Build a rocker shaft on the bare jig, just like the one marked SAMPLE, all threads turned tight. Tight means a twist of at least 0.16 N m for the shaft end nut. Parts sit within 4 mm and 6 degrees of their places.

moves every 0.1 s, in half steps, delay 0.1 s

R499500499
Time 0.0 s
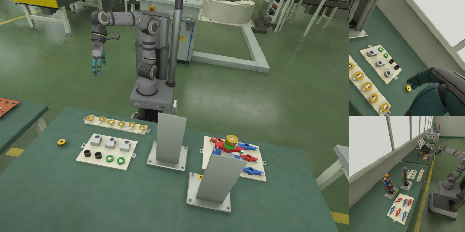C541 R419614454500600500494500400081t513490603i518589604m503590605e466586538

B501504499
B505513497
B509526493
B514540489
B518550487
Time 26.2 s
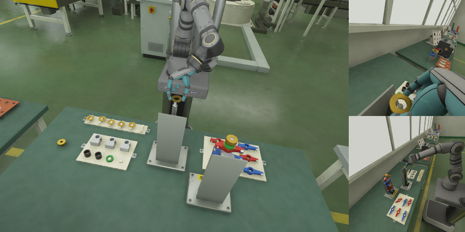C541 R507596382499588453400498498021t513515604i512560605m506537557e515537481

R494530497500502500500
R496530499
R497526500
R499520499
R499516499
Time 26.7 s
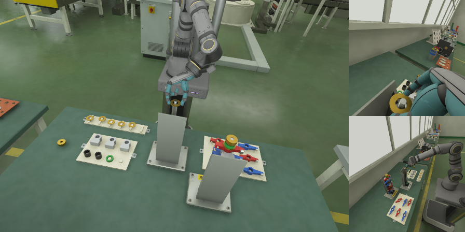C541 R507600382499588453400498499021t513515604i512560605m506537557e515538479

R499514499
R499510504
R499506507
R499504507
R499506504
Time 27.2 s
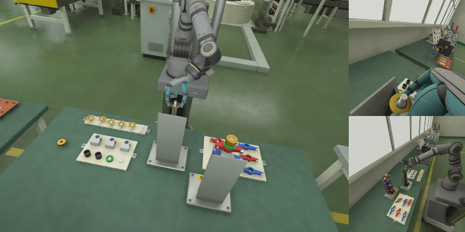C541 R507603382499588453400498499021t513515604i512560605m506537557e515538479

R500510500
R500514497
R500528497
R500546497t500500501i500502500m500500505
R499574499
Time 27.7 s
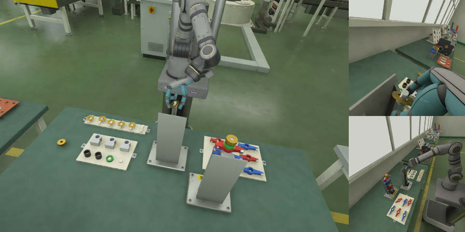C541 R507606382499588453400498499015t513520604i513557605m506537557e515538478

R499596499
R499620499
R499632496
R497632500
R499634501
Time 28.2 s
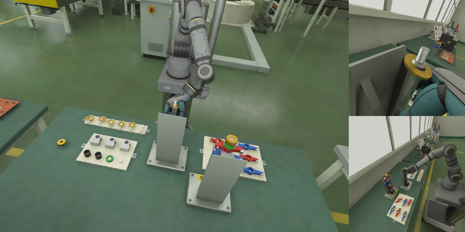C541 R507623382498588453400498499018t513519605i512561605m506537562e516542471

R499634501
R499634501
R499632501
R499626501
R499608501
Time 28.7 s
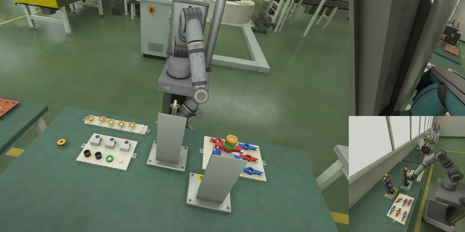C541 R507651382498588453400498499018t513519605i512561605m506537562e517552458

R499586501
R499554501
hold
hold
hold
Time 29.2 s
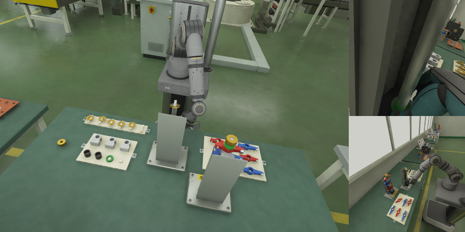C541 R507664382499588453400498499018t513518605i512561605m506537562e519561450

hold
Rt499501499
hold
hold
Rt499495500i500505500
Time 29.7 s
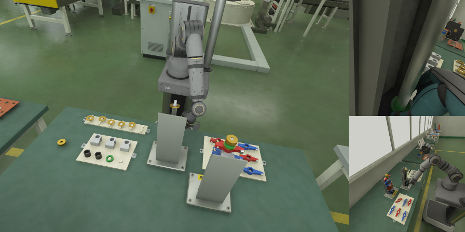C541 R507664382499588453400498499019t513518604i512561605m506537562e519561450

Rt499492500i500507500
Rt499492500
R500500500t500496500
hold
Rt501501500
R499496510
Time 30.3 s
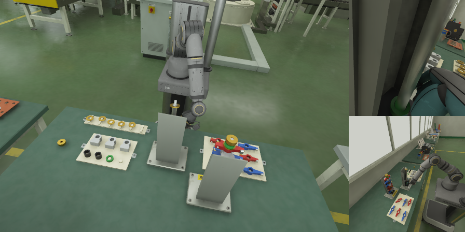C541 R507665382499588453400498499030t512510604i512567605m506537562e519561450

R498492528
R497476547
R497452558
R498420554
R498392537
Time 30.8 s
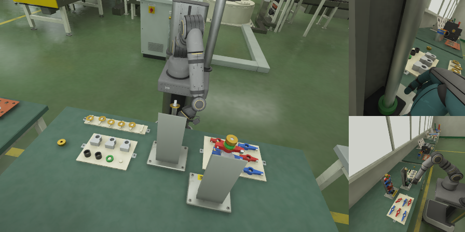C541 R506662388499588453400498498029t513511604i512567605m506537562e519557453

R498372520
R499360507
R497356503500498500500
R497354500
R497354500
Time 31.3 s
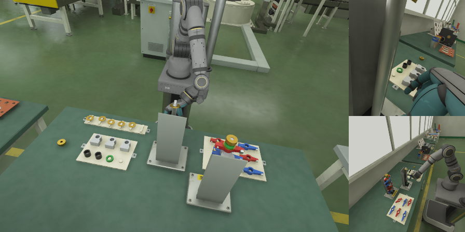C541 R506636392499588453400498498029t513511604i512567605m506537562e517543469

R497354500
R500356500
R499358501
R500372500
R499394499
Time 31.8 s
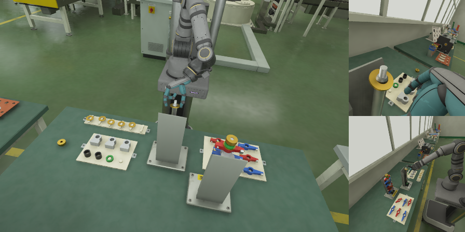C541 R506608392499588453400498498029t513511604i512567605m506537562e516536485

R499424499
R499456499
hold
hold
hold
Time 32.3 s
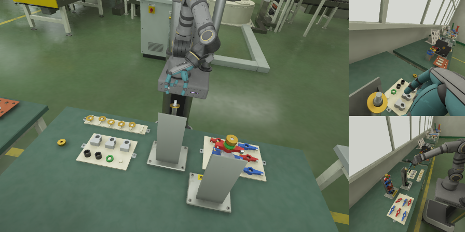C541 R506596392499588453400498498029t513511604i512567605m506537562e516534491

hold
R497502497500494500500
R497506492500488500500
R494508489500482500500
R494510486500478500500
R494510483500476500500
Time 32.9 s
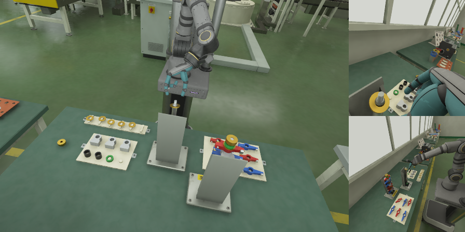C541 R506597391502588453400498492029t513511604i512567605m506537562e516534491

R494512483500476500500
R494512483500476500500
R494512483501474499500
R494512483501474499500
R494510483499476499500
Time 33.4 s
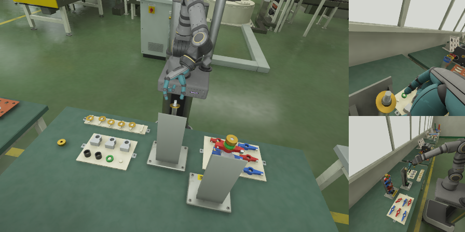C541 R506600388509588454403498476029t513511604i512567605m506537562e515534492

R497510480499478499500
R500512477500482500500
R504514476500488500500
R507514473
R505510480
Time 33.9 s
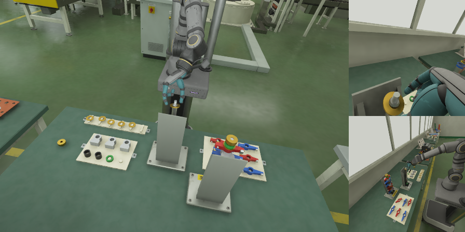C541 R506602385515588456407498464029t513511604i512567605m506537562e515534490

hold
hold
R500500497
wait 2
Rt500503500i500497500
Rt500505500i500495500
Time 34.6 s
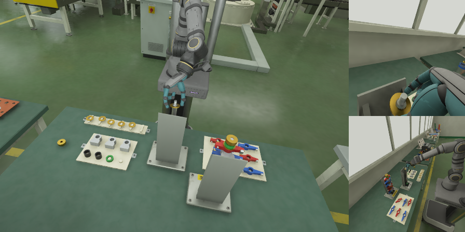C541 R506603382516588456407498463029t513511604i512567605m506537562e514535488

Rt500505500i500495500
R497498500t500504500i500495500
Rt500501500i501498500
Rt500503500i501497500m500500498
Rt500505499i500496499m500500497
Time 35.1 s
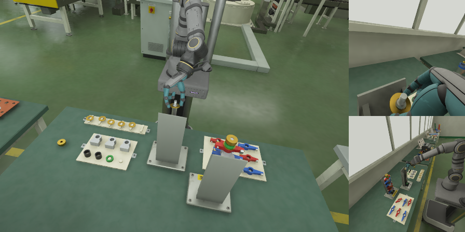C541 R506603382516588456407498463023t513514605i513562605m506537562e514535488

hold
Rm500500497
Rt500505500
hold
Ri501497500
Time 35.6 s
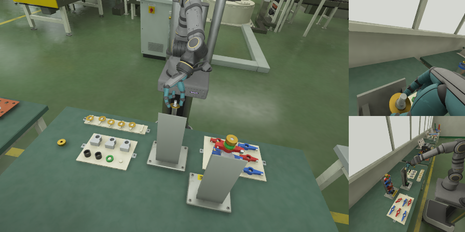C541 R506603382516588456407498463021t513515604i512561605m506537558e514535488

Ri501496500
Rt500502500
Rt500502500i500496500
hold
hold
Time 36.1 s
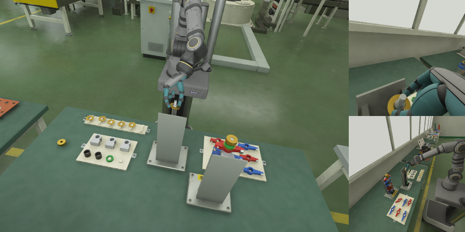C541 R506603382516588456407498463016t513520604i513559605m506537558e514535488

Rt500500499i500498500m500500501
Rt500499500
R500496500m500500502
R500492500
R501490499i500498499m500500502
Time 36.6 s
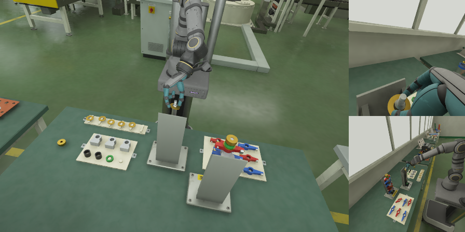C541 R506603382516588456407498463016t513520604i513560606m506537559e514535488

R500488497t500499500i500500499m500499503
R501492496m500500503
Ri500501500
R499502496
R500504497
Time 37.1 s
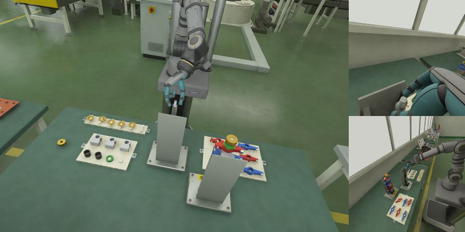C541 R507601382516588456407498463017t513519604i513560605m506536562e514535488

R499506499
R499506499
hold
hold
R499496501
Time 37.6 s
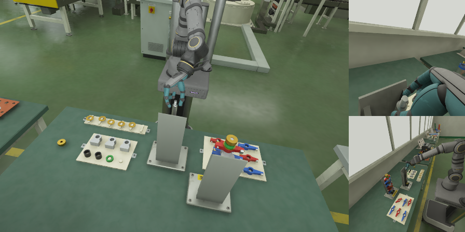C541 R507602381516588456407498463018t513519604i513560605m506537562e514535487

R497492503
R497488503500504500500
R497488503500510500500
R499488501500514500500
R500490500500516500500
